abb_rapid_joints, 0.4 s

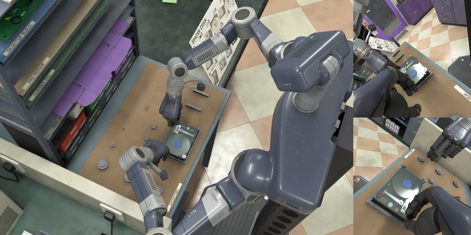R joints 35 73 -106 82 105 -55 -53, 424 -65 929, -12 -10 -99, -6 99 -10, 7, tips 15 33 125, 23 54 124, 6 55 124, -10 43 56, -22 42 51. L joints 57 77 -104 96 111 -62 -72, 398 148 984, 0 0 -100, 18 98 0, 24, tips 15 -27 124, 24 -66 125, 7 -66 125, -10 -40 66, -21 -39 60. Torso joints 692. Base. Camera 129 654 2359, 18 -45 -88, -90 -42 3
T_ROB_R: MoveAbsJ [35.1,73.2,-106.5,82.0,105.5,-55.2,-53.0], vmax, fine, tool0;
T_ROB_R: g_MoveTo 6.6;
T_ROB_R: Set_thumb [15.2,32.7,125.0];
T_ROB_R: Set_index [23.3,53.9,124.3];
T_ROB_R: Set_middle [6.1,54.8,123.7];
T_ROB_R: Set_ring [-10.1,43.2,56.1];
T_ROB_R: Set_little [-21.9,42.1,51.2];
T_ROB_L: MoveAbsJ [57.0,77.3,-104.0,95.5,111.4,-61.7,-71.6], vmax, fine, tool0;
T_ROB_L: g_MoveTo 24.0;
T_ROB_L: Set_thumb [15.3,-27.3,124.0];
T_ROB_L: Set_index [24.3,-66.4,125.2];
T_ROB_L: Set_middle [6.6,-66.2,124.7];
T_ROB_L: Set_ring [-9.8,-40.2,66.0];
T_ROB_L: Set_little [-21.0,-38.9,59.8];
Set_torso [692.1];
Set_base [0.0,0.0,0.0];

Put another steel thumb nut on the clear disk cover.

T_ROB_R: MoveAbsJ [37.2,78.8,-115.2,95.4,78.2,-37.8,1.0], vmax, fine, tool0;
T_ROB_R: g_MoveTo 0.0;
T_ROB_R: Set_thumb [16.1,45.6,121.5];
T_ROB_R: Set_index [22.4,52.2,123.4];
T_ROB_R: Set_middle [6.1,54.2,123.8];
T_ROB_R: Set_ring [-10.2,43.3,55.6];
T_ROB_R: Set_little [-21.5,42.2,51.3];
T_ROB_L: MoveAbsJ [56.9,77.3,-104.0,95.3,111.4,-61.7,-71.7], vmax, fine, tool0;
T_ROB_L: Set_thumb [15.6,-26.7,124.0];
T_ROB_L: Set_index [24.2,-66.3,125.2];
T_ROB_L: Set_middle [6.3,-66.7,124.7];
T_ROB_L: Set_ring [-9.9,-40.3,65.2];
T_ROB_L: Set_little [-20.8,-38.8,59.8];
Set_base [0.0,0.3,0.0];
